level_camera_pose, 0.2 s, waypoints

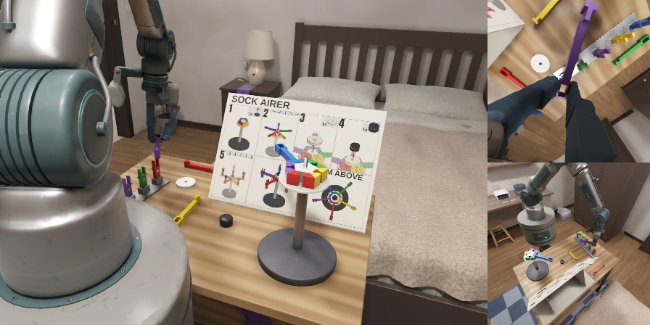R -239 383 925, -11 99 -1, -98 -11 -19, 19. Camera 543, 1 44 90, 100 -1 0
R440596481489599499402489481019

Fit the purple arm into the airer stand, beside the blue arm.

R451591467491599494412489454000
